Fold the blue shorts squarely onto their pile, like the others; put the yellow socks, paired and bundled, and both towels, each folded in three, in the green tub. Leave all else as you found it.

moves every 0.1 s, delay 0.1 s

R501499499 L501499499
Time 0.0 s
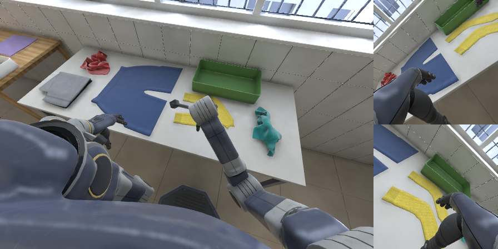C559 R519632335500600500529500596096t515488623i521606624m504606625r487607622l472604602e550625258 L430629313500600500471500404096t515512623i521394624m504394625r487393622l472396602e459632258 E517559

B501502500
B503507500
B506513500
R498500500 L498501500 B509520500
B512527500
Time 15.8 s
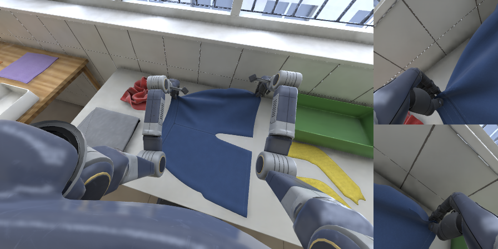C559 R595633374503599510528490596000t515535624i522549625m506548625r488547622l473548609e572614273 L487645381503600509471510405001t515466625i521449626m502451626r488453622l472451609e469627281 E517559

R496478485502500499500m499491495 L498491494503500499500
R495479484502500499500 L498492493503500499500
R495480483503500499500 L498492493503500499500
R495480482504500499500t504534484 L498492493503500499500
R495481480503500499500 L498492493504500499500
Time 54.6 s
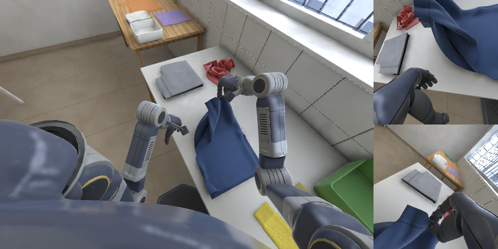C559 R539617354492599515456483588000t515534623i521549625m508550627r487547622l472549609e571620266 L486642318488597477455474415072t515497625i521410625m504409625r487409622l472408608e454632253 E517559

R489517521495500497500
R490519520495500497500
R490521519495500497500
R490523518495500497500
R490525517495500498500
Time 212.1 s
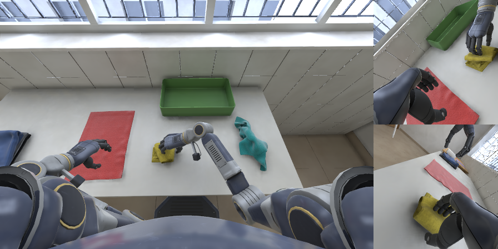C558 R482671313480598499402480495053t515513624i521580625m504581625r488581622l473583609e555632252 L417638294503600508470509405052t515487624i521420625m504420625r488419622l472417609e458632234 E500558

R501506498
R501506498
Rm499500501
hold
Rt500504500i500496500m500496501r500496500l500496500
R499506499500500500500t500505500i500495500r500495500l500495500
R498506499499500501500m500495500r500495500l500495500
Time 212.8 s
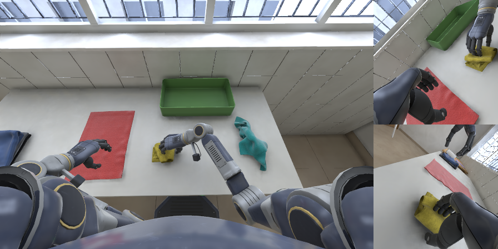C558 R481672313479598499402479495051t515514624i521580625m504580625r488580622l473582609e555632252 L417638294503600508470509405052t515487624i521420625m504420625r488419622l472417609e458632235 E500558

R498506498499500501500t500504500i500495500m500495500r500495500l500495500
R498506498500500502500t500504500r500494500l500495500
R498506498500500502500i500496500m500496500r500494500l500495500
R498506498499500502500t500504500i500496500m500496501r500494500l500495500
R498506498499500503500i500496500r500494500l500495500
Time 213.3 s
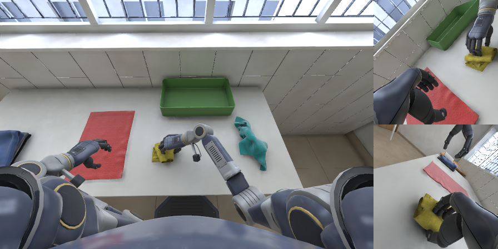C558 R480672313475597500403475495039t515520624i521574625m504574624r488571622l473573609e555632252 L417638294503600508470509405052t515487624i521420625m504420625r488419622l472417609e458632235 E500558

R498506499499500504500t500504501i500496501m500496501r500494499l500495500
R498506498499500505500t500503500i500496500m500496500r500494499l500495500
R498507498499500505500t500504500i500495500m500496500r500494500l500495500
R497507498499500506500t500505500i500494500m500496500l500495500
R497507498499500507500m500496500r500495500l500495500
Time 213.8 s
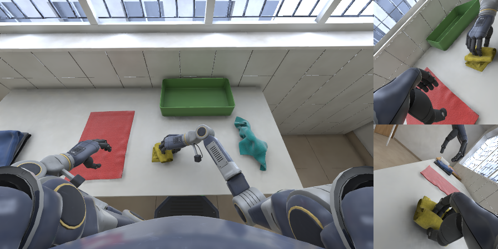C558 R478672313466594499406466495029t515524624i521568625m504569625r488563622l473565609e555633251 L417638294502600508470509405052t515487624i521420625m504420625r488419622l472417609e457632235 E500558

R497507498499500505500t500503501i500494500m500496501r500494500l500495500
R497508498t500503500i500493499m500496500r500494500l500495500
R497508498t500504500i500493499m500495500r500494499l500495500
R497508497500500500500t500499500i500492499m500495500r500493499l500495500
Ri499498499r500493499l500495500
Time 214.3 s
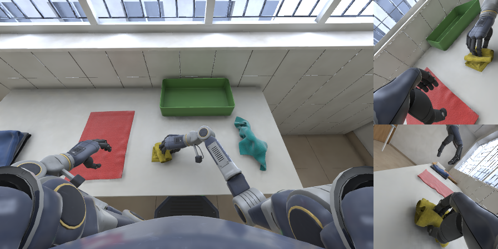C558 R477672313459591498409459496019t515529624i522563626m504564625r488557623l472557609e555633251 L417638294502600508470509405052t515487624i521420625m504420625r488419622l472417609e457632235 E500558

R499508498m500495500r500493499l500495500
Rm500495500r500498499l500495500
Rt500501500i500498500m500499500r500502499l500499500
Rt501513497i500492498m500497498l500507500
Rt502525492i500485496m500493497l500507500
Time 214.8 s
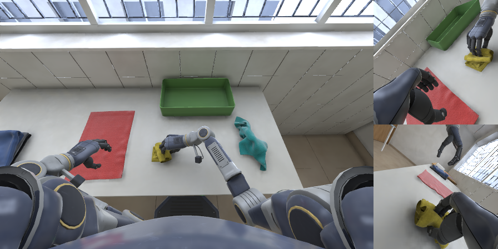C558 R476672313458591499409458496019t515528624i521562626m504561626r487554622l472550609e555633250 L417638294502600508470509405052t515487624i521420625m504420625r488419622l472417609e457632235 E500558

Rt503532487i499482493m500490496r501498499
R500507498i499482493r501495498
Ri499482493m500489496
Rt504527488i499481493l500499500
hold
R500504498t503528488m501489496
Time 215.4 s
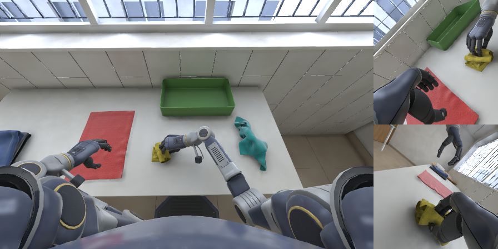C558 R476672313458591499409458496011t515535623i521561626m504561625r487555622l472556609e555633250 L417638294502600508470509405052t515487624i521420625m504420625r488419622l472417609e458632235 E500558

R500498498l500499500
R499489499499501498500m501489496
R499479500499502499500t504528488i499480492m500489496l500499500
R499472500500502500500l500499500
R500470501500503500500t504529488
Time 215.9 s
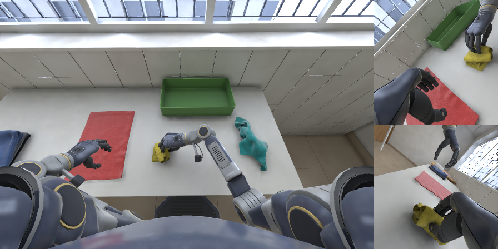C558 R476665313459591499409459498010t515535623i522559626m504559625r487555622l472555609e555633249 L417638294503600508470509405052t515487624i521420625m504420625r488419622l472417609e458632234 E500558

R502472503500506500500m501490496l500499500
R504473505500509500500t504530487
R506474507500511500500i497480493m501489496l501499500
R508474510500511500500
R511475512500511500500i497480492l500499500
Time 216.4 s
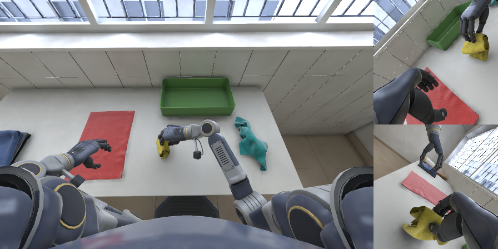C558 R478650316460591505409460511009t515535623i523559626m504559626r487555622l472554609e555633247 L417638294503600508470509405052t515487624i521420625m504420625r488419622l472417609e458632234 E500558

R514476514500511500500t504531486i497479491m500488495l500498500
R513480513500510500500t504532486
R510485510500507501500
R506491506500504501500m501488495l500499500
R503496502i494481492
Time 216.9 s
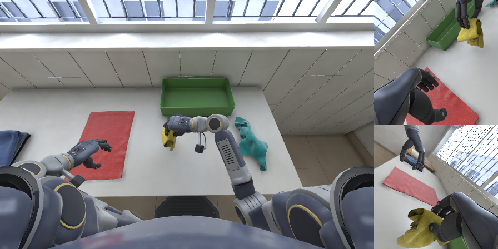C558 R484640323461591511413459527009t514533624i526557626m503558626r487555622l473552609e555633248 L417638294503600508470509405052t515487624i521420625m504420625r488419622l472417609e458632234 E500558

R501499500m501487494
hold
Rt506533485i500479491
hold
hold
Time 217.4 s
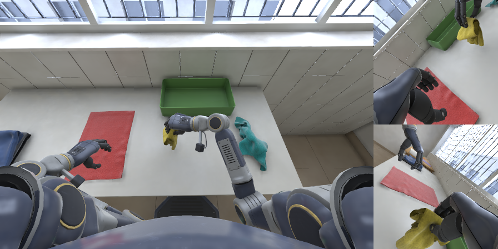C558 R484639324461591512413459527009t512534624i520558626m502558626r487555622l472551609e555633248 L417638294503600508470509405052t515487624i521420625m504420625r488419622l472417609e458632234 E500558

hold
hold
hold
hold
hold
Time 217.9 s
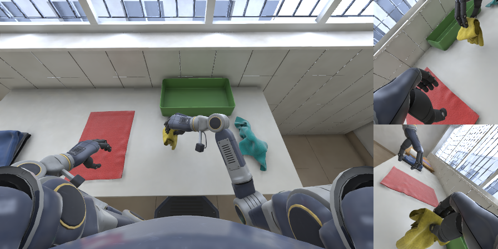C558 R484639324461591512413459527009t512534624i520558626m502558626r487555622l472551609e555633248 L417638294503600508470509405052t515487624i521420625m504420625r488419622l472417609e458632234 E500558

hold
hold
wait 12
R506495505500504500500
R513489513500508500500
R520484522501511500500
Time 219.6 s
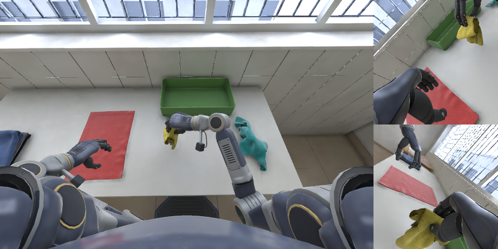C558 R486638325461591513414459531009t512534624i520558626m502558626r487555622l472551609e555633248 L417638294503600508470509405052t515487624i521420625m504420625r488419622l472417609e458632234 E500558

R524481527500514500500
R527480530500516500500
R527481530500516500500
R526483530500516500500l500499500
R527486531500516499500
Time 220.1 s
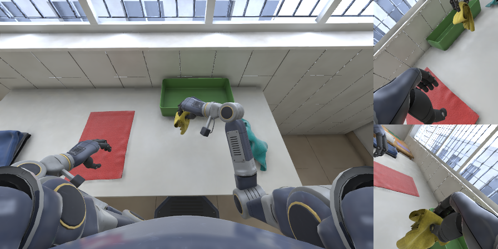C558 R500628341466591523425459553009t511534624i520557626m502558626r487555622l472551609e555632254 L417638294503600508470509405052t515487624i521420625m504420625r488419622l472417609e458632234 E500558

R527490532501515500500
R527493532501515500500
R528495532500515500500
R528497532500514500500
R528498533501513500500t508534485
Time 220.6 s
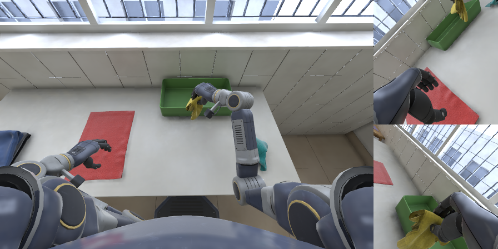C558 R515624360474591531443459571009t510533624i520557626m502558626r487555622l472550609e555630263 L417638294503600508470509405052t515487624i521420625m504420625r488419622l472417609e458632234 E500558

R529498533501513500500
R530498533500513500500
R530498533500513500500
R528498534501513499500
R527498534501513499500
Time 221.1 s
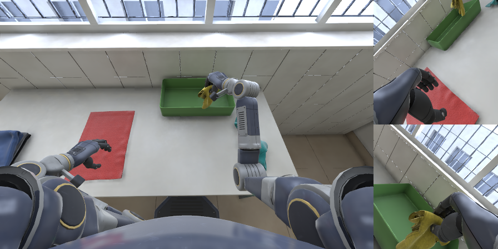C558 R531624379482591536462460583009t510533624i520556626m502558626r487555622l472550609e556627272 L417638294503600508470509405052t515487624i521420625m504420625r488419622l472417609e458632234 E500558

R525498534500513500500
R524499534500513500500
R522502535501512500500
R520506537501511500500
R519513539501511500500
